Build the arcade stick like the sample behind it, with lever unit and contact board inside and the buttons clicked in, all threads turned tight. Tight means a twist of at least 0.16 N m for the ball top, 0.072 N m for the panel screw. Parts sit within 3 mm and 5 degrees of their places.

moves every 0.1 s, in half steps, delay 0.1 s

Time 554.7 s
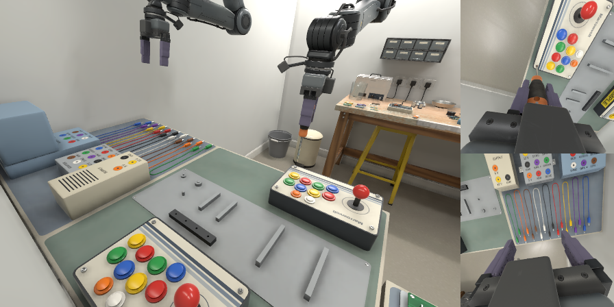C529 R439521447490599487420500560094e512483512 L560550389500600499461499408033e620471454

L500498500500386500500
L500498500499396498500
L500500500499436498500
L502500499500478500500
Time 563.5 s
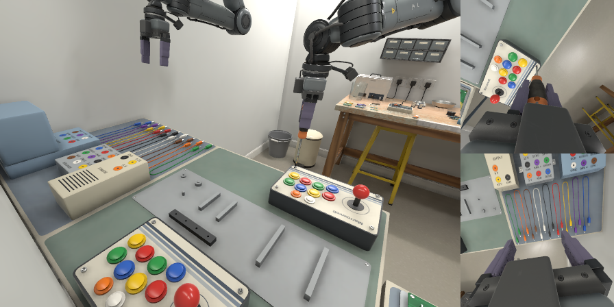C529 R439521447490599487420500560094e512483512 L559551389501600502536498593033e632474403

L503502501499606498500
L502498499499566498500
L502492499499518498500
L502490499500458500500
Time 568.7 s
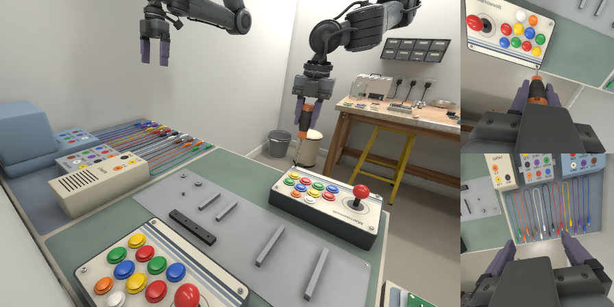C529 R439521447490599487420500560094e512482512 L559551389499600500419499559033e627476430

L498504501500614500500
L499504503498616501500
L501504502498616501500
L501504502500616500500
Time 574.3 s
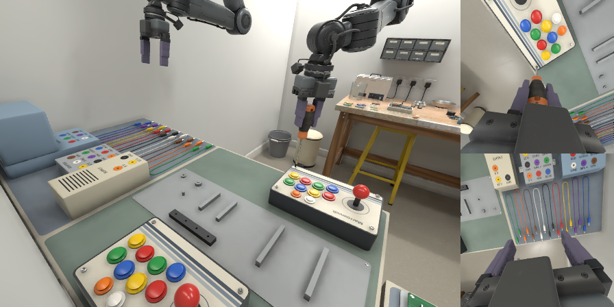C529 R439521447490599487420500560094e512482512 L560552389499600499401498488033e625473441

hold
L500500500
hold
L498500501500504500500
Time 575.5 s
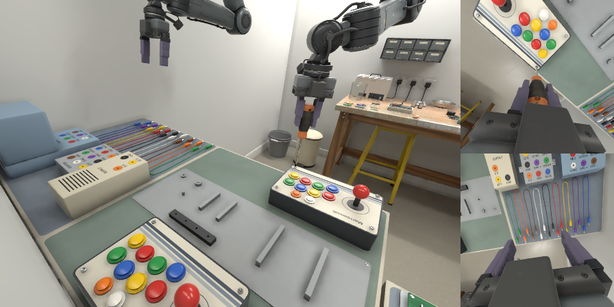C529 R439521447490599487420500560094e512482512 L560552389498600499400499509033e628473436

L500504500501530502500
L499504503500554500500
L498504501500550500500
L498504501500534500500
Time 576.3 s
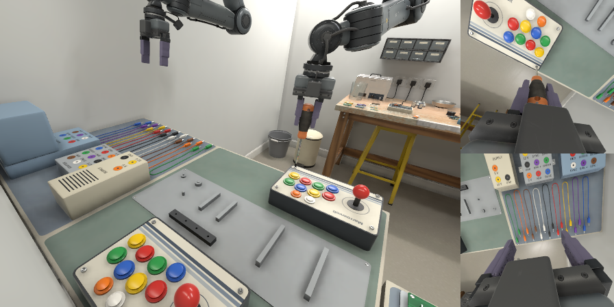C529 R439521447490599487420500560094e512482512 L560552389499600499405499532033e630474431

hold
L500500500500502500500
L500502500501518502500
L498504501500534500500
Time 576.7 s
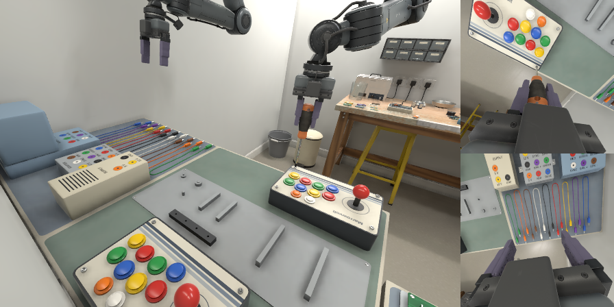C529 R439521447490599487420500560094e512482512 L560552389498600499406499533033e630474432

L498506501502540499500
L498506501500538500500
L501506502501528502500
L501506502501514502500
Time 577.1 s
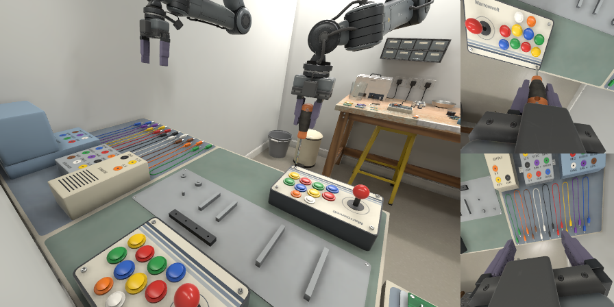C529 R439521447490599487420500560094e512482512 L559552389499600499417499555033e630474427

hold
hold
L500506500e506498484
Le515496457
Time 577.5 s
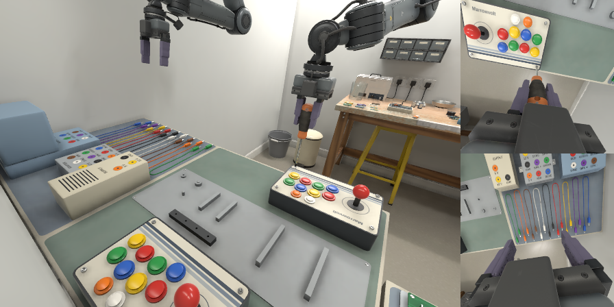C529 R439521447490599487420500560094e512482512 L560552389498600499419499559033e631474425

Le521492437
Le526486424
Le523482418
Le519480418
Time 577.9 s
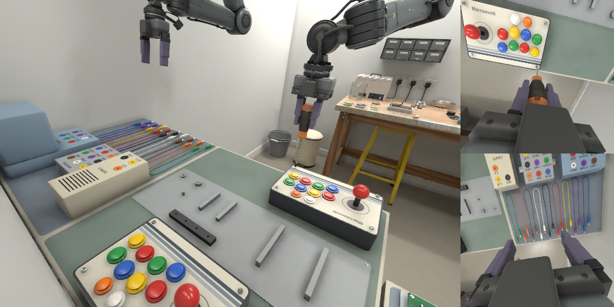C529 R439521447490599487420500560094e512482512 L560552389498600500419499559033e634473415

L498504501500500500500e515480429
L500504500500490500500e508488465
L500502500500480500500e503498501
L499494503
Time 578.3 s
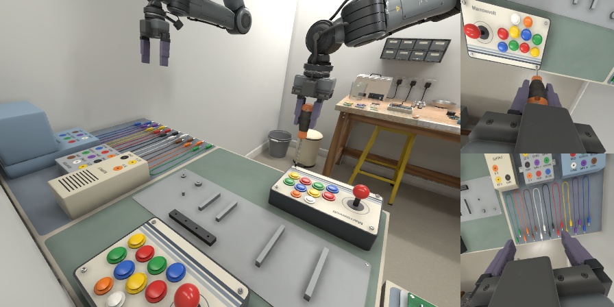C529 R439521447490599486420500560094e512482512 L560552389498600500418499557033e636470403

L502486499500492500500
L513476490501490502500
L529474477500480500500e519484484
L557482458500460500500e541458474
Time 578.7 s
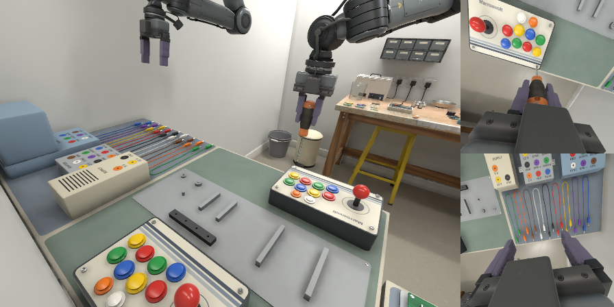C529 R439521447490599487420500560094e512482512 L561549388498600500413498549033e637470405

L580494440500444500500e555442490
L590498433500436500500e551444514
L589500431500436500500e537460531
L591500431499436498500e527470534
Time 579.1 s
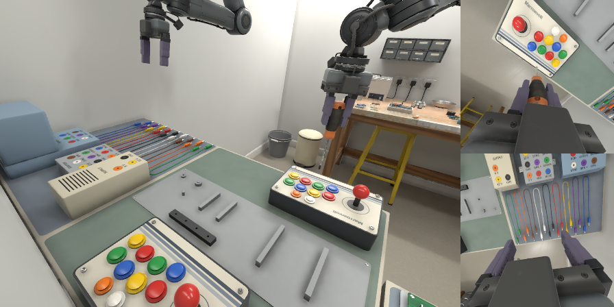C529 R439521447490599487420500560094e512482512 L576546377498600499401498512033e647460403

L592500432499436498500
L588498434500438500500
L580500440500442500500
L559508457499458498500
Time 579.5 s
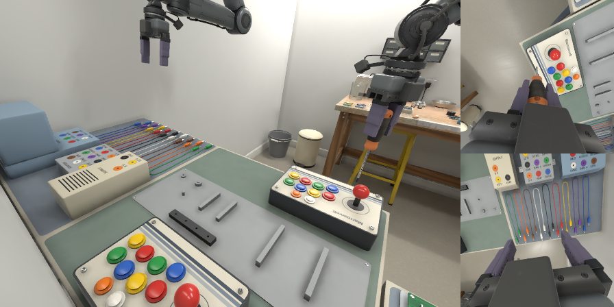C529 R439521447490599486420500560094e513482512 L596546362498600499407498464033e651454409

L535514475499476498500
L515510489497490499500
hold
L498500501500500500500
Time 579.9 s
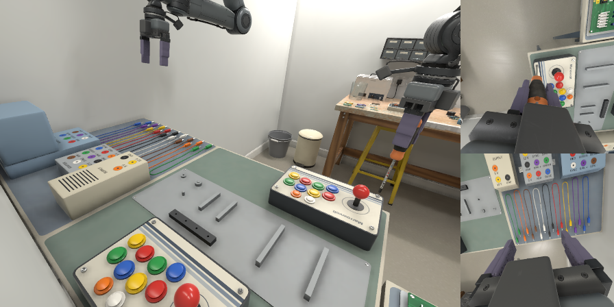C529 R439521447490599487420500560094e512482512 L605548355499600498417498444033e651454410

hold
hold
hold
L500506500
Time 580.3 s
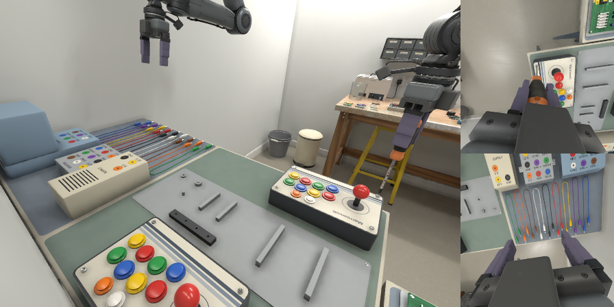C529 R439521447490599487420500560094e512482512 L605548355499600498417498444033e651454410

L500512500
L500512500501500502500
L500510500501508502500
L499508498500548500500
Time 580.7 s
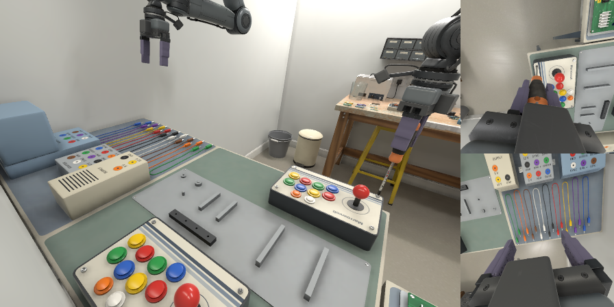C529 R439521447490599487420500560094e512482512 L605550355499600498417498444033e651455411

L498506501500592500500
L496506502500612500500
L497508504500614500500e520456444
L497508504500614500500e516454440
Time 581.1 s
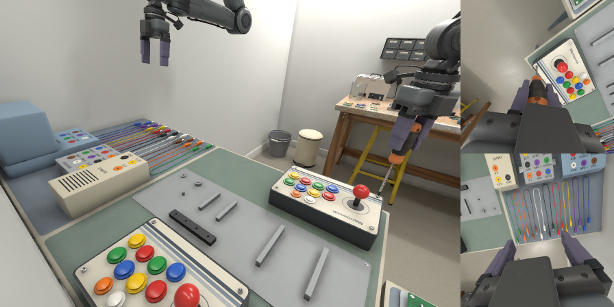C529 R439522447490599487420500560094e512482512 L605551355498600499400498499033e654449404

L498508505500616500500
L498508505500616500500
L500508504502608499500
L500508504501568497500
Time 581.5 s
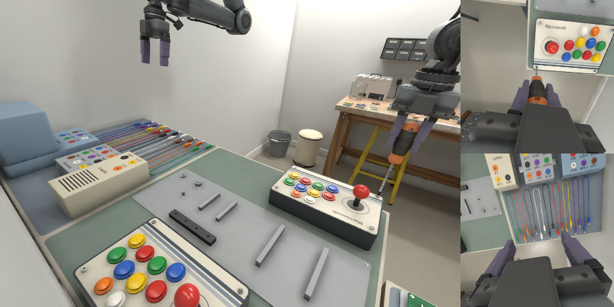C529 R439522447490599487420500560094e512482512 L605551355498600500434498575033e657439391

L500508504499524498500
L503508505
hold
L502506504502508499500
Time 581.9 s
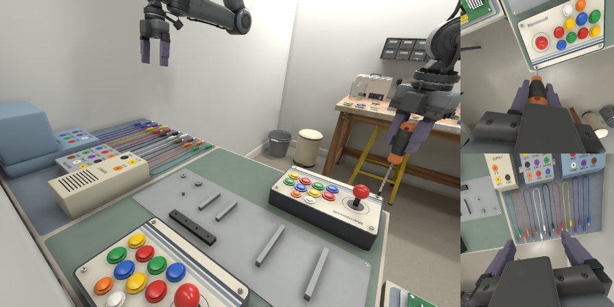C529 R439521447490599487420500560094e512482512 L604551355498600501460499592033e657436387

L502506504502548499500
L502504504502590499500
L502504504500610500500
L502504504499616498500
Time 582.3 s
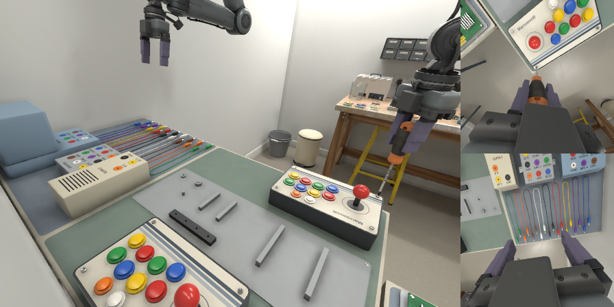C529 R439521447490599487420500560094e512482512 L604551355499600502494498600033e656432381

L502504504499616498500
L503504501499616498500
L503504501499616498500
L503504501499614498500
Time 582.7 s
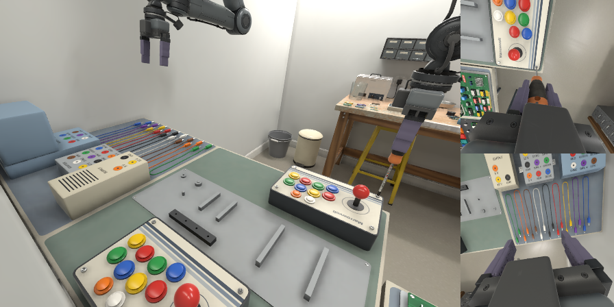C529 R439521447490599487420500560094e512482512 L605551356500600502572498569033e653425371

L502504499499614498500
L504504498500616500500
L504504498498616501500
L502504499498614501500
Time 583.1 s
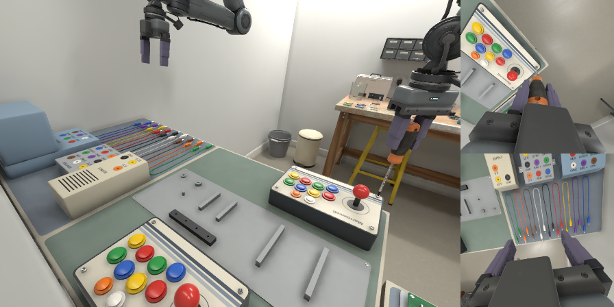C529 R439521447490599487420500560094e512482512 L605551356502600501599498489033e650422366

L499504498499616498500
L498502496499608498500
L499498498498568501500
L500492500499516503500
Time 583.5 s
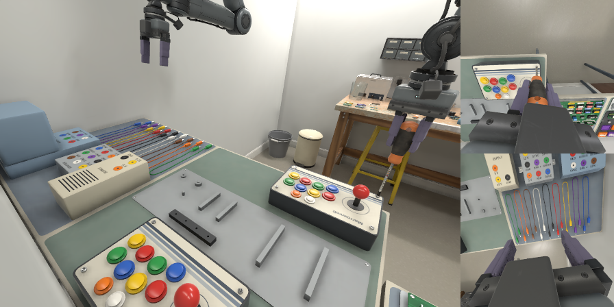C529 R439521447490599487420500560094e512482512 L605551355503600499558498418033e649421364

L499492498500456500500
L500496500500410500500
L499500503500390500500e508508512
L499500503500386500500
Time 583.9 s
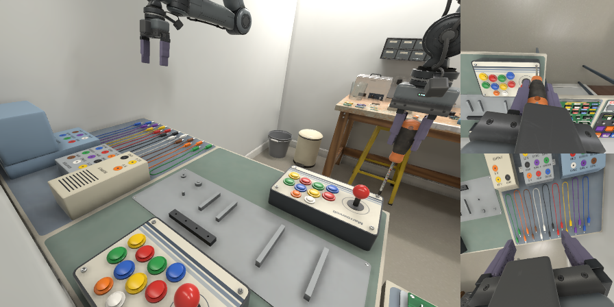C529 R439521447490599487420500560094e512482512 L605550355502600499576498435033e649419362

L499500503500386500500
L497498499500386500500
L500500500500386500500
L500500500500386500500
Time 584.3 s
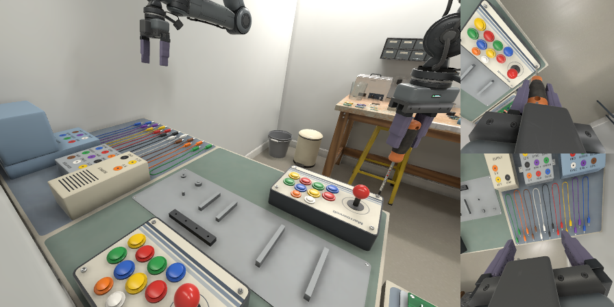C529 R439521447490599487420500560094e512482512 L605549356502600501599498516033e650420365

L498500501500386500500e509508515
L497500499500384500500
L500500500500384500500
L498500496500386500500
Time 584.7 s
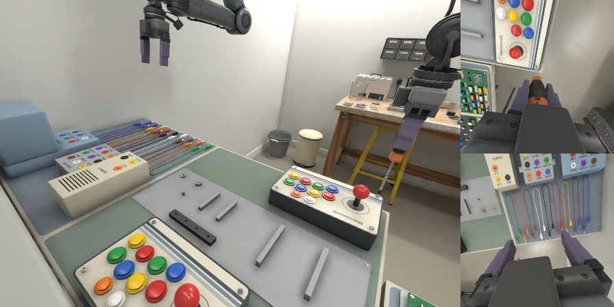C529 R439521447490599487420500560094e512482512 L605550356500600502551498586033e652422368

L499500498500386500500
L500500500500386500500
L502500499500386500500
L501500497500386500500
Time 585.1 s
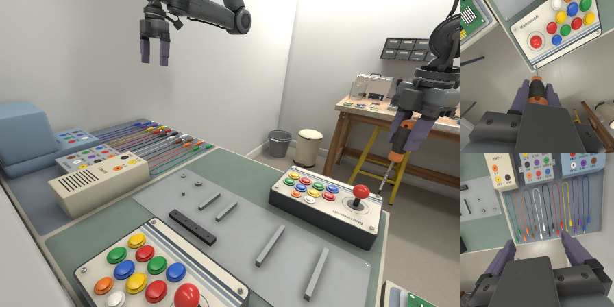C529 R439521447490599487420500560094e512482512 L604550355499600501467498594033e655426375

L499500498500386500500
L499500498500386500500
L501500497500386500500
L502500499500386500500
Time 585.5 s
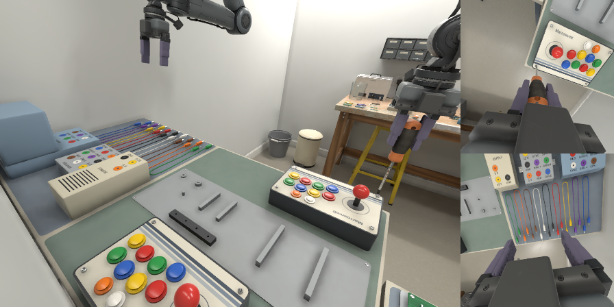C529 R439521447490599487420500560094e512482512 L605550355498600500406498535033e657435388

L500500500500386500500
L500500500500394500500
L502500499500434500500e493524528
hold
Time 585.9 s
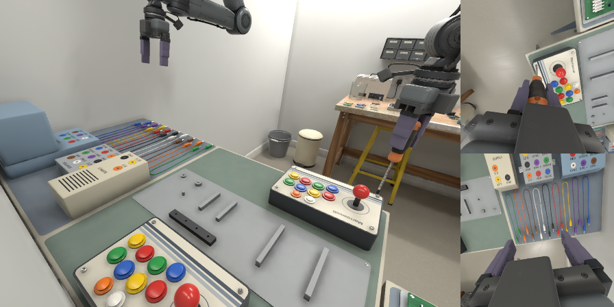C529 R439521447490599487420500560094e512482512 L605550355498600498412498453033e656446401

hold
L500500500500500500500
hold
L500506500500502500500
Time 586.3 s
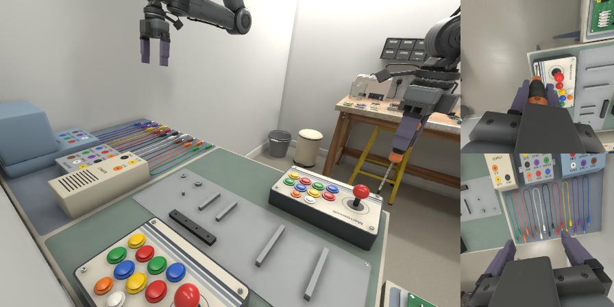C529 R439521447490599487420500560094e512482512 L605550355499600498417498445033e656446401

L503510501500512500500
L500508500499548498500
L498508501498588496500e507468455
L498508501498610496500e508458441
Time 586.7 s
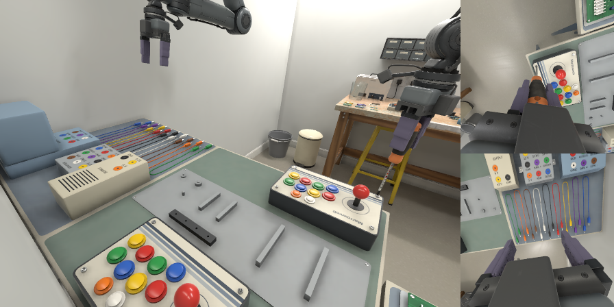C529 R439521447490599487420500560094e512482512 L605550355499600499406498467033e656445399

L499508503499614498500e504458443
L500508504499614498500e500458443
L500508504499616498500
L502508504499616498500
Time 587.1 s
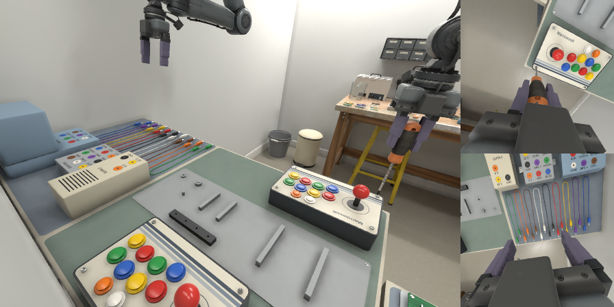C529 R439521447490599487420500560094e512482512 L604550355498600499413498550033e657435387

L502508504499616498500
L503508505499616498500
L504508505499616498500
L504508503497616499500
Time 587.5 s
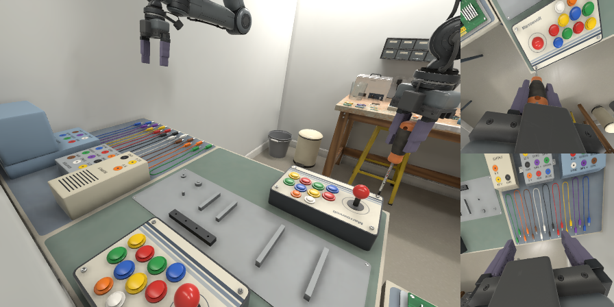C529 R439522447490599487420500560094e512482512 L604550355498600502483498598033e654427374

L504508503497616499500
L504508503497616499500
L503508501497616499500
L503508501497616499500
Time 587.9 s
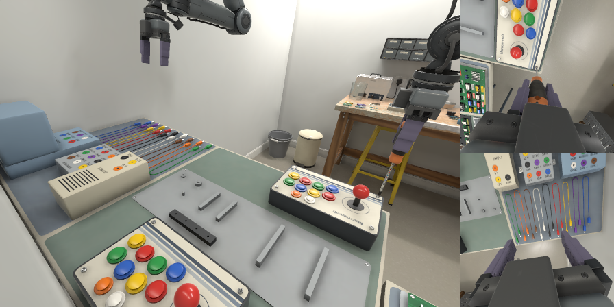C529 R439522447490599487420500560094e512482512 L604550356499600502564499576033e651422367

L503508501497616499500
L502508499498616501500
L502508499498614501500
L502508499498614501500
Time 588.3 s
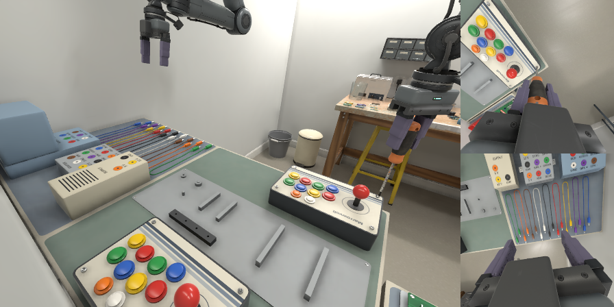C529 R439521447490599487420500560094e512482512 L605550356501600502600499500033e650421364

L500508500498616501500
L499508498498616501500
L499506498498608501500
L499502498499568503500
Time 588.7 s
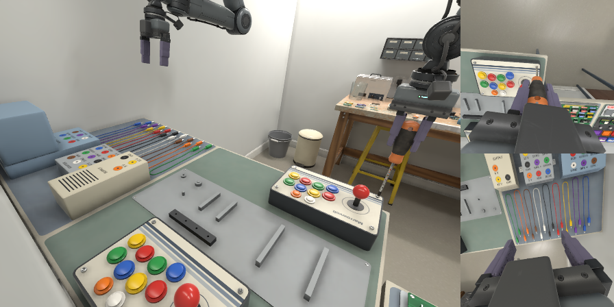C529 R439521447490599487420500560094e512482512 L605550356502600500565499424033e649420363

L498496501499516503500
L496494502500456500500
L499496503500410500500
L498498501500390500500
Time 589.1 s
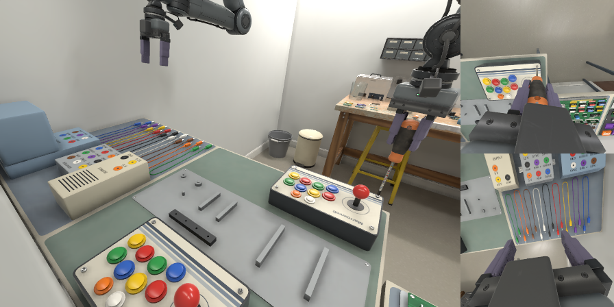C529 R439521447490599487420500560094e512482512 L605550356502600500569499428033e648419362

L500500500500386500500
L499500498500386500500e504508509
L498500501500386500500
L501500502500386500500
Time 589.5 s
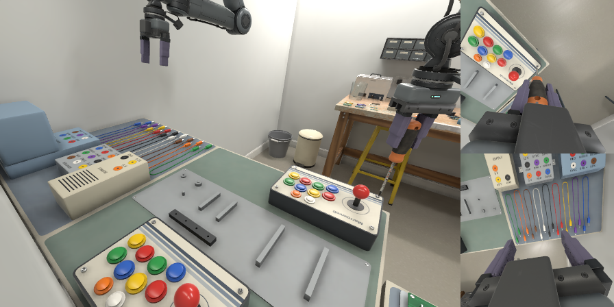C529 R439521447490599487420500560094e512482512 L605550356501600501600499506033e649419363

L499500498500386500500
L499500498500386500500
L497500499500386500500
L498500501500386500500
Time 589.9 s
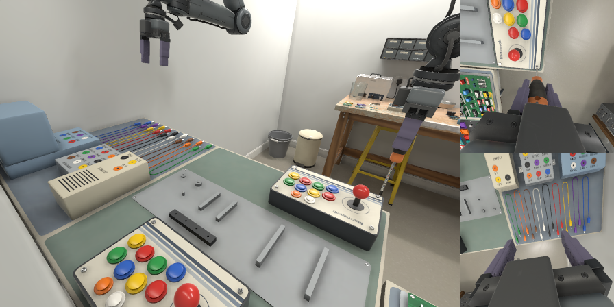C529 R439521447490599487420500560094e512482512 L605550356500600501560499580033e649419363

L499500498500386500500
L501500497500386500500
L501498497500386500500e507502510
L500500500500386500500
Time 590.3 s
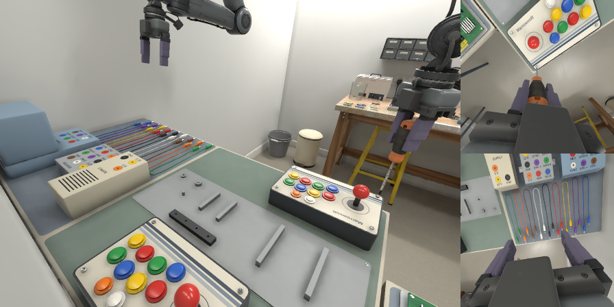C529 R439521447490599487420500560094e512482512 L605550355499600500478499597033e650419364

L500500500500386500500
L501500497500384500500
L502500499500386500500
L502500499500386500500
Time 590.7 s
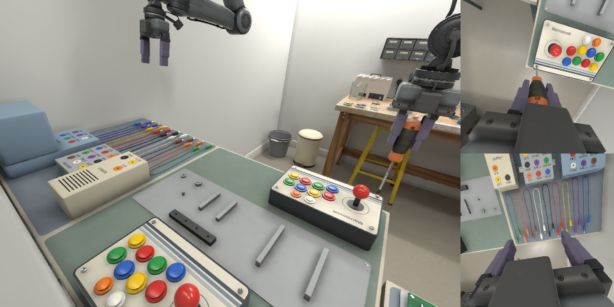C529 R439521447490599487420500560094e512482512 L605550355499600499411499545033e652421368

L502500499500386500500
L502500499500386500500e517538554
L501500502500394500500
L500500500500434500500
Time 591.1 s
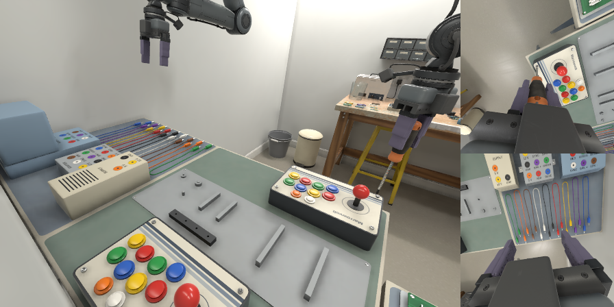C529 R439521447490599487420500560094e512482512 L605550355500600499408499462033e656429379

hold
L499498498500496500500
hold
hold
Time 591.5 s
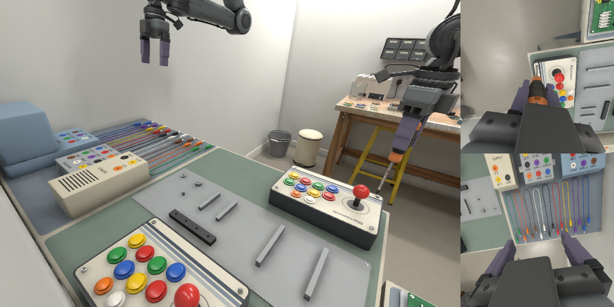C529 R439521447490599487420500560094e512482512 L605550355500600498417499444033e657432383

L502508499500502500500e497500495
L503512496500512500500e496500491
L499508498497550499500e496486478
L497506504496588500500e493470461
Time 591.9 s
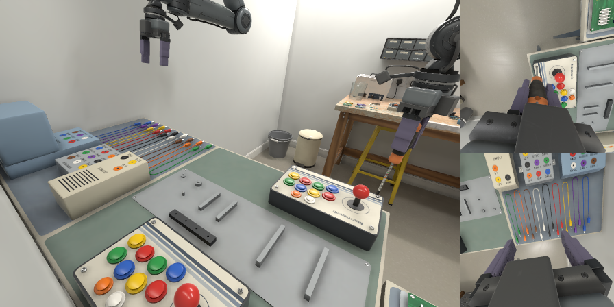C529 R439521447490599487420500560094e512482512 L605550354500600499412499452033e656432382

L497506504496608500500
L497508504497614499500
L499508503499616498500
L502508504499616498500
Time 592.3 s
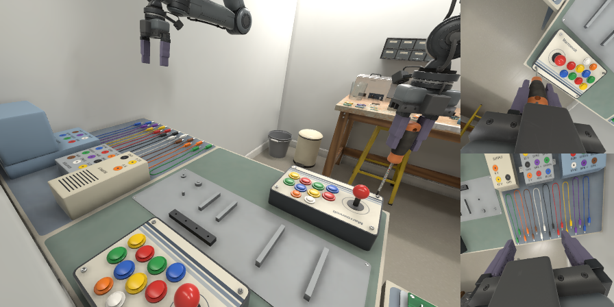C529 R439522447490599487420500560094e512482512 L604550355498600497405499530033e654424373

L503508505499616498500
L503508505499614498500
L504508503501614497500
L504508503499616498500
